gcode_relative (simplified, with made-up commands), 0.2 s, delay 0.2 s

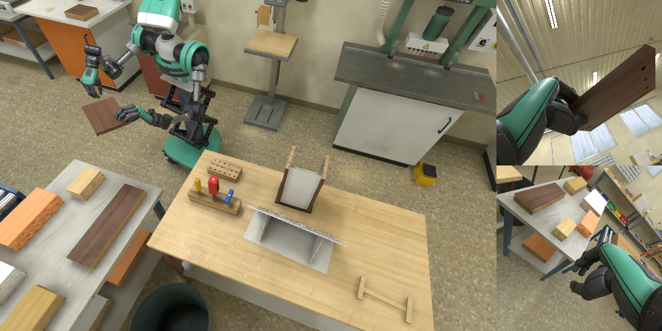R 538 -82 316, 4 0 -100, 95 31 4, 16, tips 15 31 125, 24 62 126, 6 62 125, -10 40 66, -21 39 59. L 668 298 436, 95 -32 5, 7 4 -100, 9, tips 15 -33 124, 21 -57 125, 4 -57 125, -12 -55 121, -27 -54 108. Base. Camera 1075 1208 1209, -52 -30 -80, -54 84 3

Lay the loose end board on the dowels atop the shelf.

T1 G91 G1 X0.0 Y-0.3 Z0.0
T2 G91 G1 X0.2 Y-0.1 Z0.3 A0.0 B0.0 C0.0 S0.0
M100 (base) 0.1 9.6 0.6
